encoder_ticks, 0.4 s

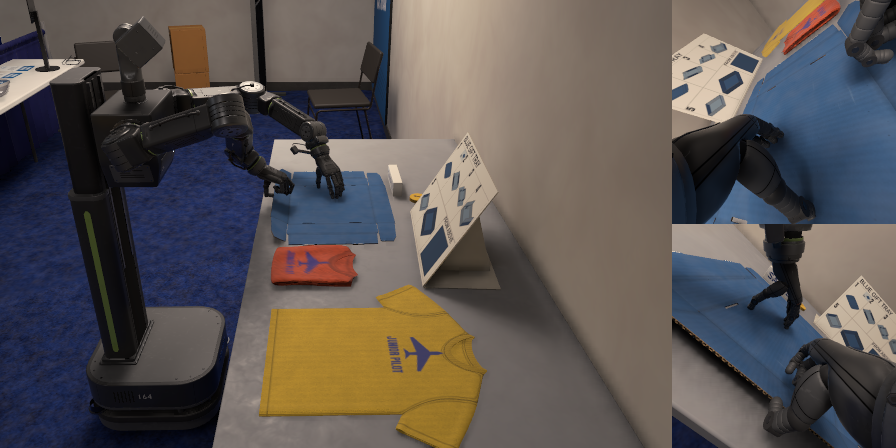R joints 114 12 -127 122 -131 69 -56, 460 -8 27, 12 0 -99, 99 1 12, 21, tips 14 15 91, 14 62 91, 5 37 62, -8 34 56, -18 33 50. L joints 89 31 -103 77 105 -40 -21, 607 68 13, 2 -2 -100, -50 86 -3, 81, tips 13 9 102, 18 -89 104, 3 -90 105, -11 -90 102, -24 -88 86. Torso joints 602. Base. Camera 590 -1694 808, 3 89 -46, 100 -3 1
3344,2190,601,3438,556,2830,1408,21,14,15,91,14,62,91,5,37,62,-8,34,56,-18,33,50,3061,2403,880,2927,3240,1595,1809,81,13,9,102,18,-89,104,3,-90,105,-11,-90,102,-24,-88,86,602,0,0,2048

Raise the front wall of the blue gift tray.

3345,2191,602,3430,560,2825,1401,6,15,26,87,14,62,91,5,37,63,-8,34,56,-18,32,50,3051,2393,875,2911,3243,1585,1802,71,15,6,103,18,-89,104,4,-74,107,-11,-90,102,-24,-88,86,601,0,0,2048
